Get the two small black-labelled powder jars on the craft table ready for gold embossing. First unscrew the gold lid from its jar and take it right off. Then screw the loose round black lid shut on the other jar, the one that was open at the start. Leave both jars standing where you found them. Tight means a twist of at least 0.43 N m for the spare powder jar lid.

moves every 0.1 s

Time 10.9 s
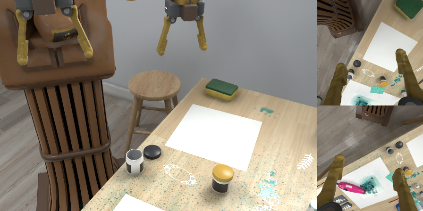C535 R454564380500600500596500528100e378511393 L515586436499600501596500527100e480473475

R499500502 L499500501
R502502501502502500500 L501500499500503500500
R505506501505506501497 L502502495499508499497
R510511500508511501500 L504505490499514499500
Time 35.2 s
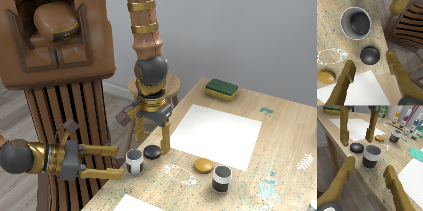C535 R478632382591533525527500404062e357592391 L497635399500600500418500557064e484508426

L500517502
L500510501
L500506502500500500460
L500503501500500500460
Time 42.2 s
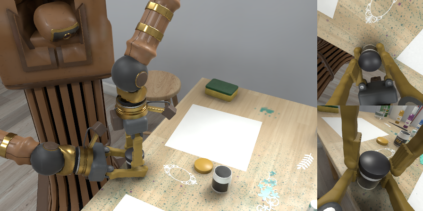C535 R492637386591533526528500404035e372594393 L486629384500600500524500403046e515518431

L502503502500576499500
L502503502500576500500
L502503501499573500500e516529498
L502503502499555500500
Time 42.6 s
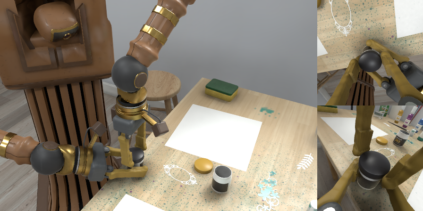C535 R491637386591533525526501404035e371594393 L487629384500600500447500415045e521522432

hold
L502503503500516499500
hold
hold
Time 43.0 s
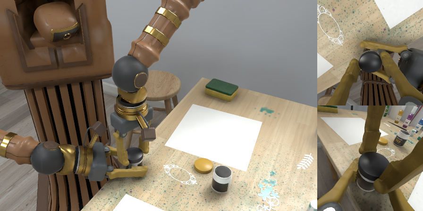C535 R492637386591533525527501404034e371595393 L486629384499600499426499432045e523524433

hold
R498500500499499500528 L503501503500501499519
R499498500 L503500503500500499500
R500497500 L501498502500499499500
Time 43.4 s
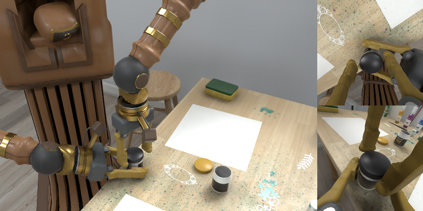C535 R491637386591533526527500404052e371595393 L487629384499600500426499433063e524525433

hold
hold
hold
hold
hold
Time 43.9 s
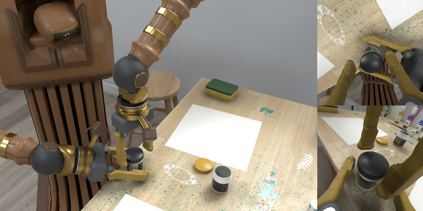C535 R491637385591533526527500404062e371594393 L487629384500600500427500432064e523524433

hold
R496498501 L499495502
R491496500 L499489502
R481494497 L499478502
R471490494 L499467503
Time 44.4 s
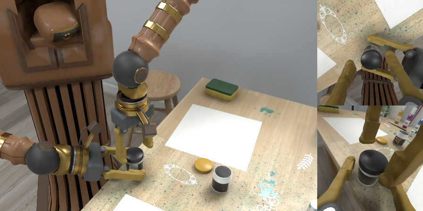C535 R488636385591533526527500404062e369594393 L487625384500600500427500432064e523522434

R462484491 L499455506
R456477490 L499447510e506483514
R458473491 L499447513e507484516
R464472493 L499453515e506487514
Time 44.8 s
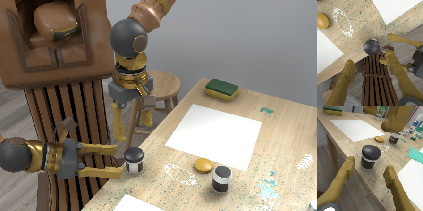C535 R476630381591533525527500404062e356590390 L487609387500600499427499432064e525514440

R474477495 L499464512e503492508
R483483497 L499475509
R491490499 L499486506
L500493504
